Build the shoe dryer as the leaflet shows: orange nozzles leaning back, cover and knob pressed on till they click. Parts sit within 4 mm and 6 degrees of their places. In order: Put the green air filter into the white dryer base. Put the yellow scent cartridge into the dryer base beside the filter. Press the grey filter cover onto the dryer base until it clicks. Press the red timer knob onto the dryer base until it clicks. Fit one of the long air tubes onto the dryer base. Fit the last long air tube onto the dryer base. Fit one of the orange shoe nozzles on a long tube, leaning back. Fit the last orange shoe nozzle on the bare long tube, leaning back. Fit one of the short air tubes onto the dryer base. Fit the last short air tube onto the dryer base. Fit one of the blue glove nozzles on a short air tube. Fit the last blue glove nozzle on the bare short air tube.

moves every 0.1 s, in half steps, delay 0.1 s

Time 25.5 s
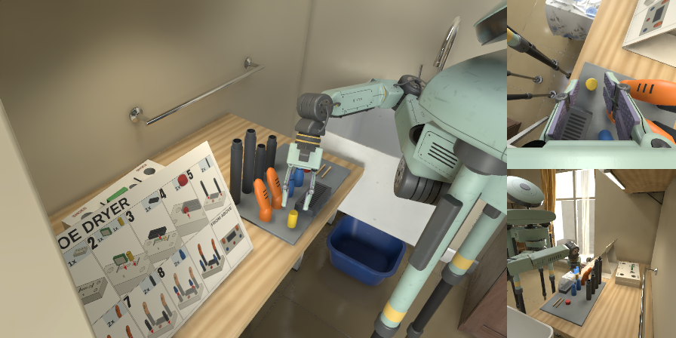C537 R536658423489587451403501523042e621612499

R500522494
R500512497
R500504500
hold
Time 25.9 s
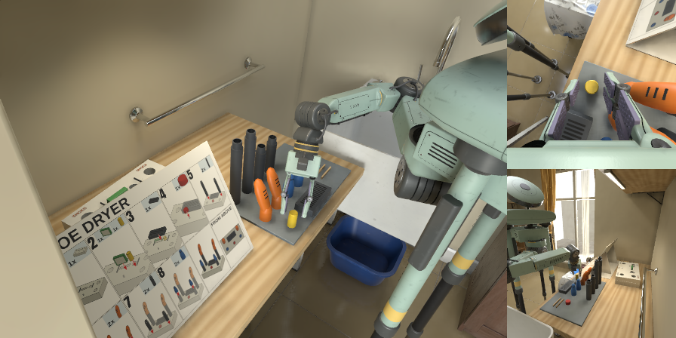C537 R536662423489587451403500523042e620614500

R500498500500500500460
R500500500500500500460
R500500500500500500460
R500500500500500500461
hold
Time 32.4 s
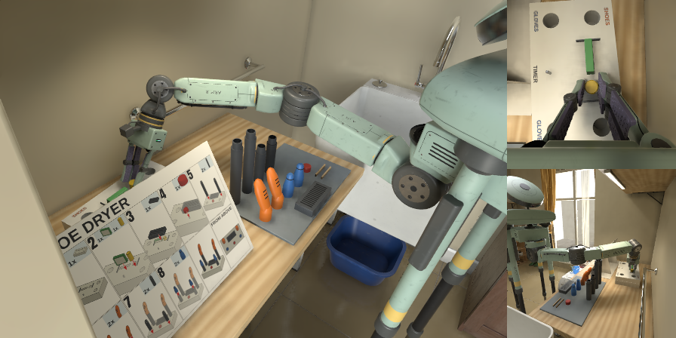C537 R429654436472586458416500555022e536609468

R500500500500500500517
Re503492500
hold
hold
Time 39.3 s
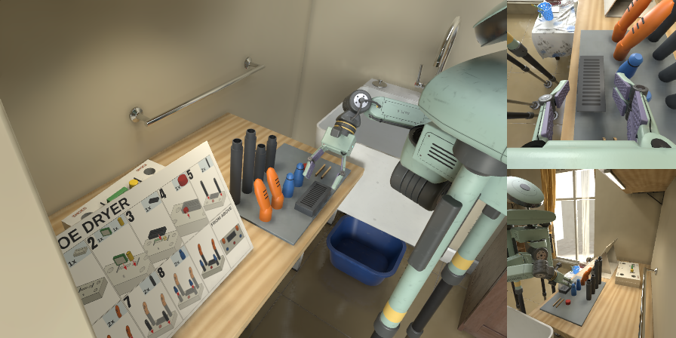C537 R558661454461571441416500555074e670632473

R491536486
R492532488
R497522492
R498510496502500501500
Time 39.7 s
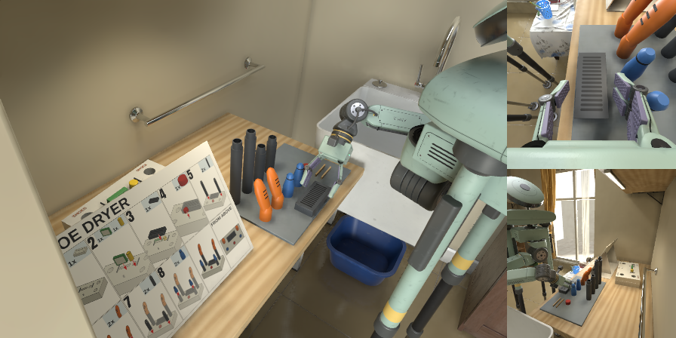C537 R557667451462571441416500555074e669635473

R498504499
hold
R500500500500500500460
R500500500500500500460
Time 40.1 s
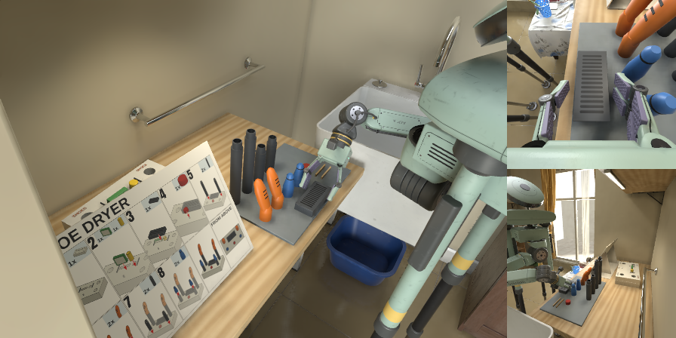C537 R556668451461571441416500555074e669635473

R500500500500500500460
R500500500500500500460
R500500500500500500460
R500500500500500500490
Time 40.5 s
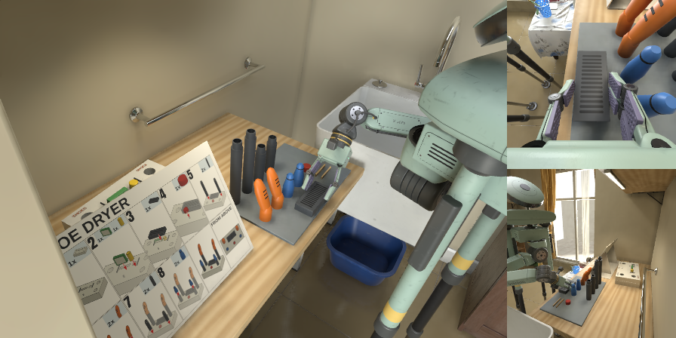C537 R556668451461571441416500555055e669635473

R500500500500500500490
R500500500500500500490
hold
hold
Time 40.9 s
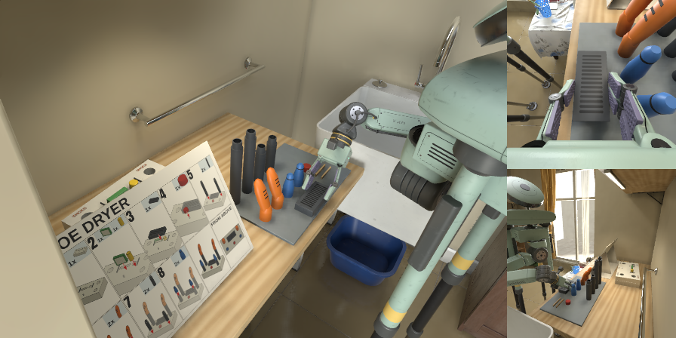C537 R556668451461571441416500555055e669635473

hold
hold
R500488500
R500472500
R496444502e496466510
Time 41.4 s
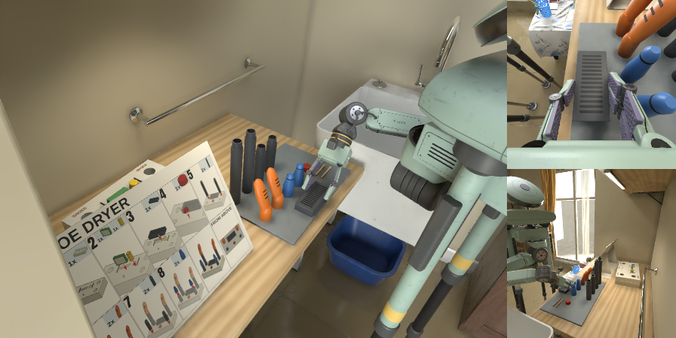C537 R556667451461571441416500555054e669634474

R490424502
R482406503
R473398503499498502500
R461394506500498503500
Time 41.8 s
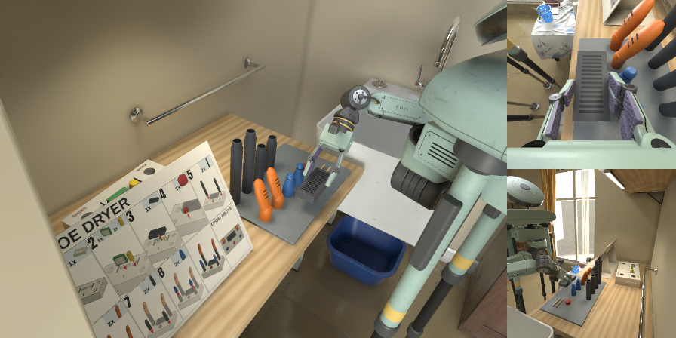C537 R554650451461571442416500555054e664623479

R451402505500498503500e446440541
R438404504e434432543
R431410503499498502500e424436542
R421418503499498502500e414442542
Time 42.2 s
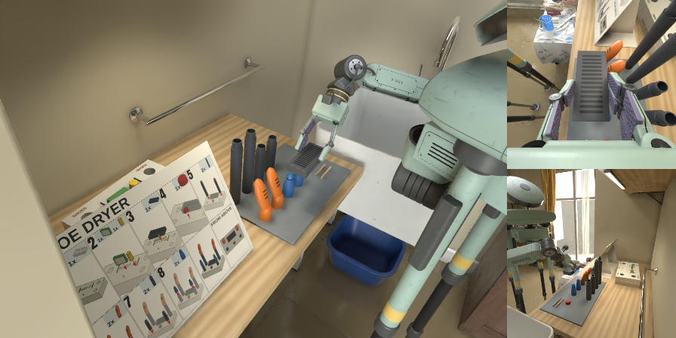C537 R543630452462571441416498553054e651610488

R416428502500498503500e412446535
R408436499500498503500e406446529
R405444497
R396454495502498501500
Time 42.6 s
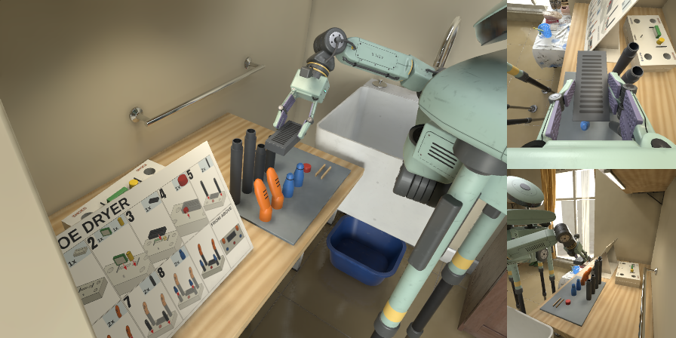C537 R526615452463571441414498552054e631599494

R395464493
R393474492
R390480489500500503500
R388490485e396474495
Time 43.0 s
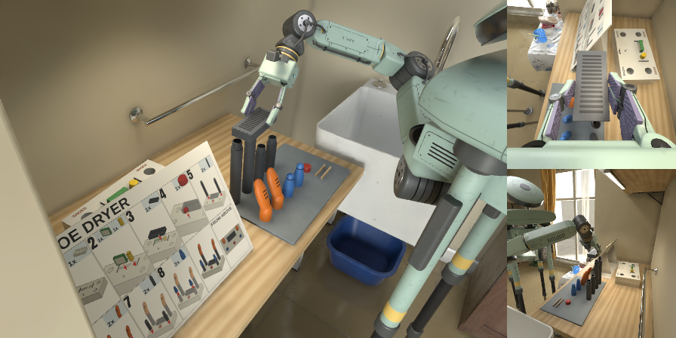C537 R504608451463572441414498550054e608592496

R391498485503500503500
R389506481503500503500
R392514481
R392522478500500503500
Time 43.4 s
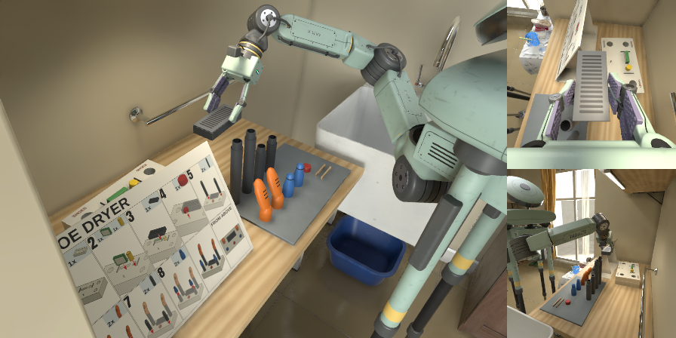C537 R481607447464572441413496549054e586589493

R395528478
R398536475502500501500
R399544473502500501500
R403550474
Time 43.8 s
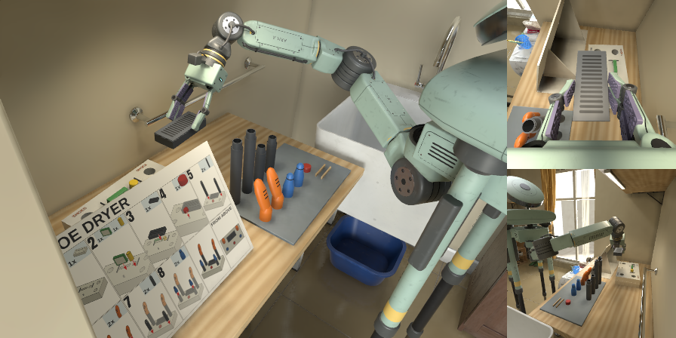C537 R459613442464572440412496548054e566593487

R404558473502500504500
R409566471
R417570470502500501500
R426578473e436536458
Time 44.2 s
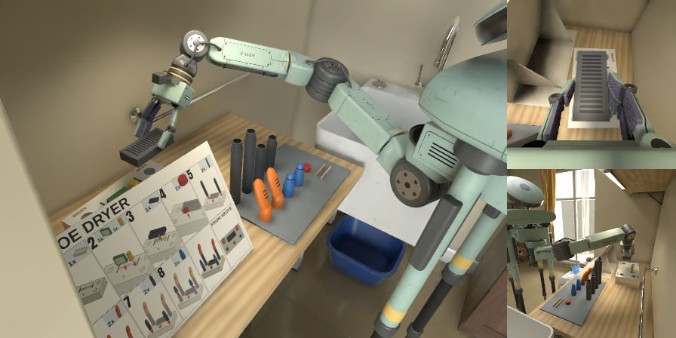C537 R440625436464572440412495547054e548600478

R433588476502500501500e446540461
R449592482
R468590488502500501500
R485566495
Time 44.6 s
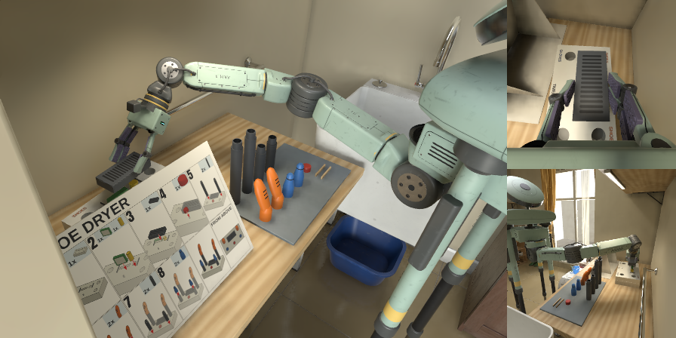C537 R428641431464572440412494547054e539608472

R496544499
R500522503
hold
hold
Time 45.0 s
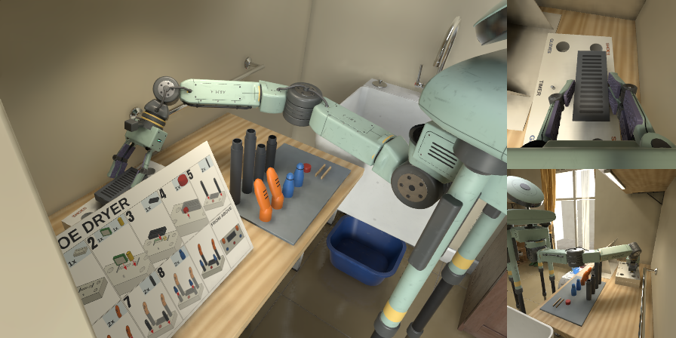C537 R426649430463572441412494547054e539611472

hold
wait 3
R503508500
R503514500
R502516501
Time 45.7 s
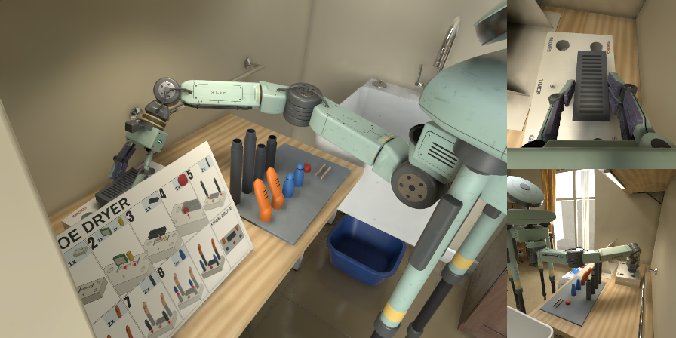C537 R427651430463572441412494547054e539612473

R500510503
R500506506
R499506507
R496508510500500497500
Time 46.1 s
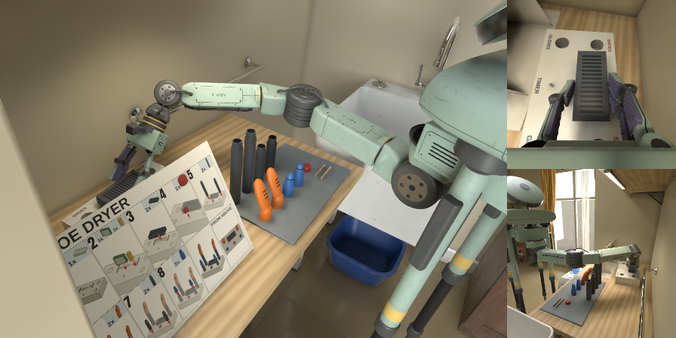C537 R427652431463572441412494547055e539613473

R496506507498500496500
R498506506497500495500
R499508504497502495500
R499510502498502496500
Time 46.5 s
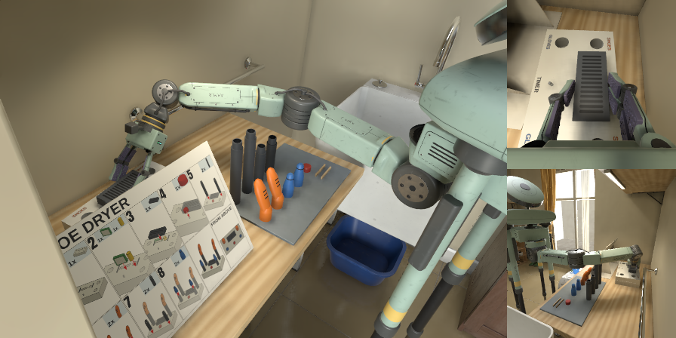C537 R426652432466571438412499547054e537614471

R501512498500500497500
R500516497
R501520498
R501526498
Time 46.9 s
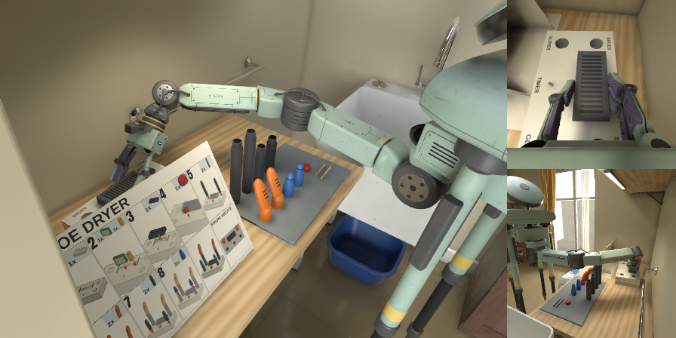C537 R426653432466570437412499547054e537615471

R501532498503500497500
R500532497
hold
hold
R501518498503500497500
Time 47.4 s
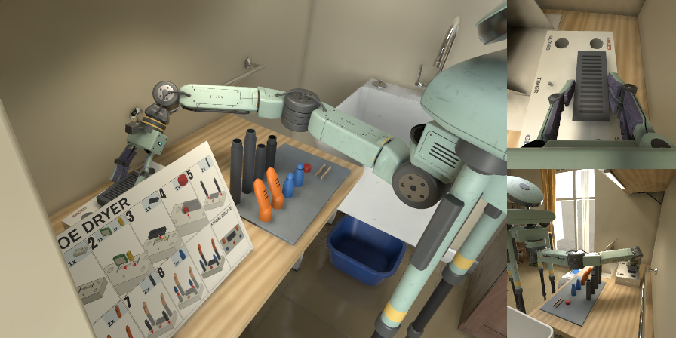C537 R426653432466570437412499547054e537615471

R500508500501500498500
R500502500
R501500498500500500516
hold
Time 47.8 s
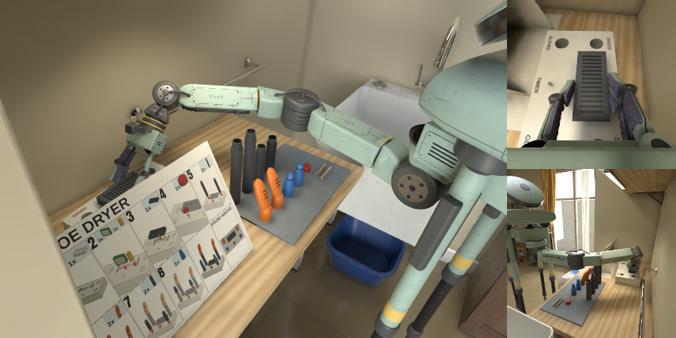C537 R426653432465570437412499547055e538615471

hold
hold
hold
hold
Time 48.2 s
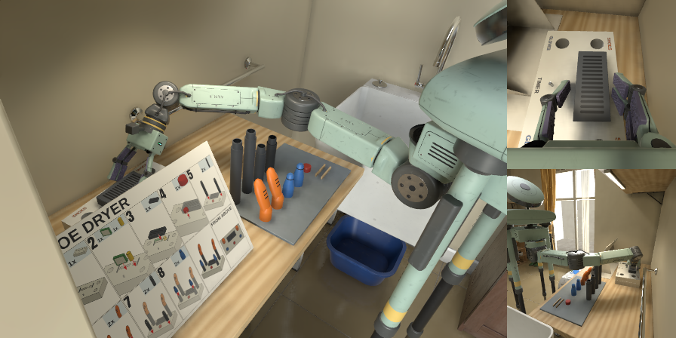C537 R427653431466570437412499547071e538615472

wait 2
R502488504
R506476511
R522460524501504498500
R539454534503510497477
R559448548505516497500
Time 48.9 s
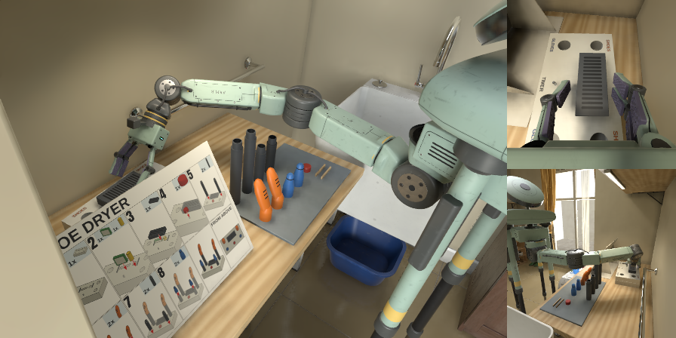C537 R429647435465570438413500549071e543611476

R576450556508520494500e594438560
R583456556508524494500
R588462555508524494500
R590468555508524491500
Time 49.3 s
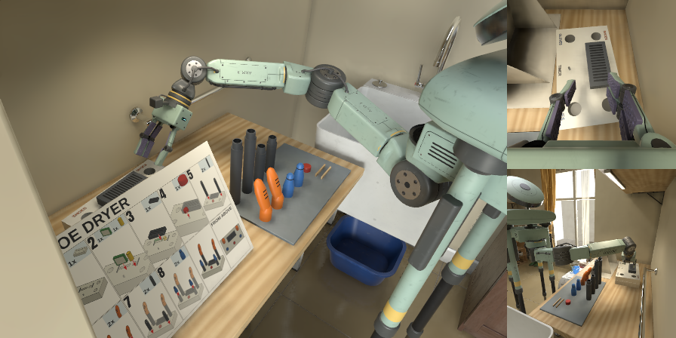C537 R445637446458575448422499562048e563598487

R593470557508524491500
R593474552508522491500e598466524
R596478554507524492500e600488526
R594482550505522491500e594502523
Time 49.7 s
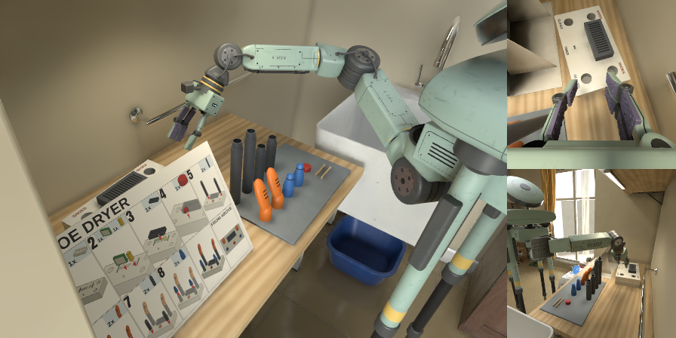C537 R465631457454580461434499575048e584590493

R599484551505522491500e594510520
R597488547505520491500e593504512
R601494548504522490500e598496503
R602496544504520490500e594508502
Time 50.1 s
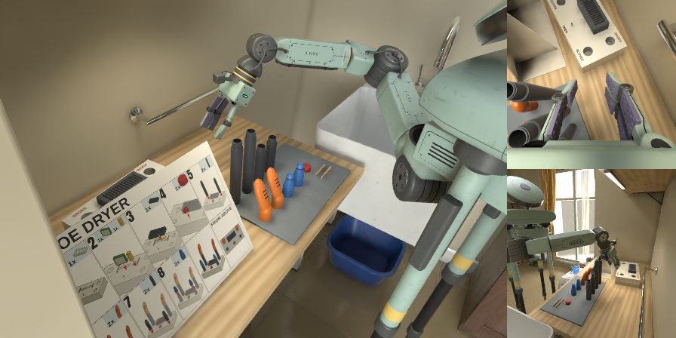C537 R485629467453584471447499585048e605590495

R604500542505518491500e594516499
R602506541502518491500
R603510539502516491500
R603516537502516491500
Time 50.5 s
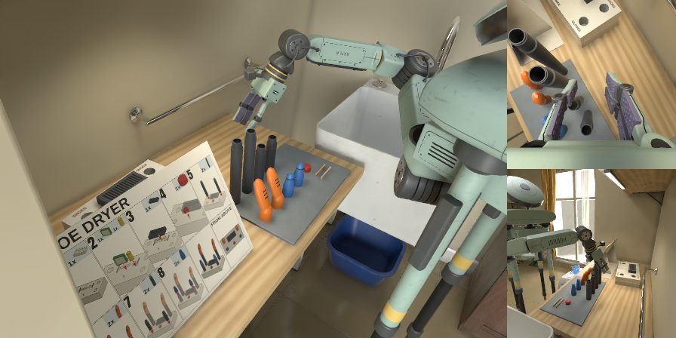C537 R507629475455587480459500591048e626592493

R602522533501514493500
R603528531501514493500
R603534528502512494500
R599542523502512494500
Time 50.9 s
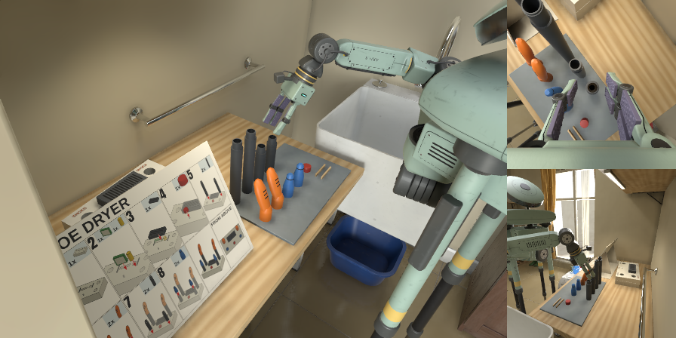C537 R528634482457589487470500595048e646596487

R596550517500510494500
R589562514500508494500
R583572511500508494500
R563576504501508496500
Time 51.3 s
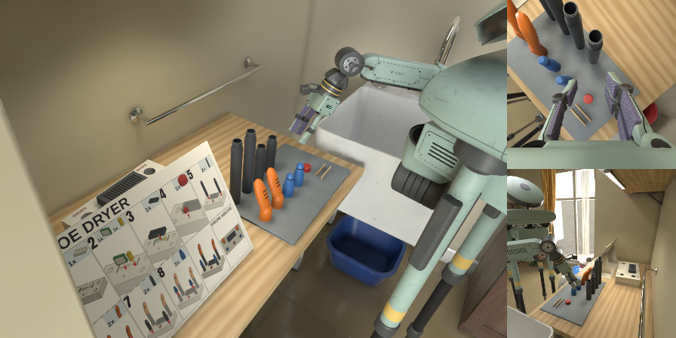C537 R548645485458590490476500597048e663604477

R547576498501506496500
R524558497
R508538499500502497500
R500518500
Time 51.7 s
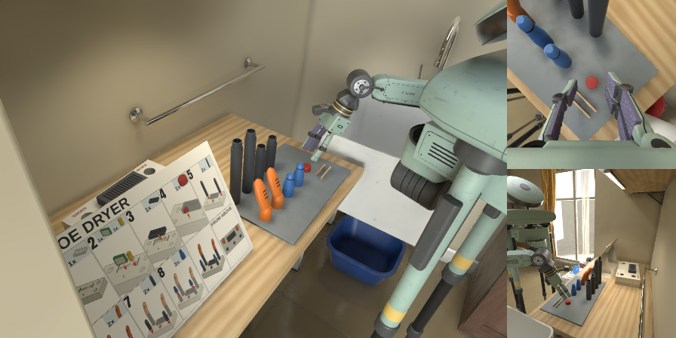C537 R556659485460591492480500598048e669609473

hold
hold
R500500500
hold
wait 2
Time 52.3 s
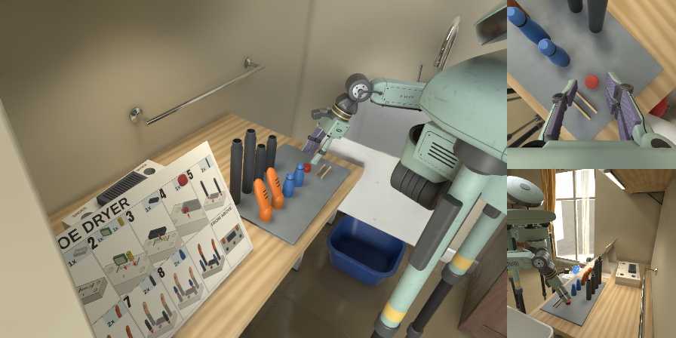C537 R556661485460591492480500598048e669609473

R498508499
R496516499
R493530499
R493540499
R494536498
